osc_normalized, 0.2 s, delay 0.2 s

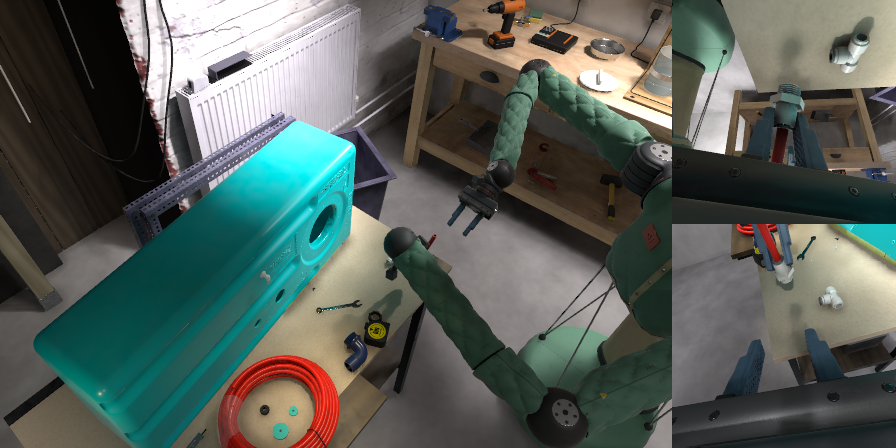R 616 -219 118, 66 56 -50, 65 -76 0, 46. L 750 -119 116, -45 -42 -79, 51 -84 16, 22. Camera 1086 730 1209, -7 -67 -74, -100 8 2

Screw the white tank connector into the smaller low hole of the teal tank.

[0.002, 0.001, -0.002, 0.000, 0.000, 0.000, 0.17, 0.288, 0.153, 0.074, -0.031, -0.281, -0.151, 1.00]
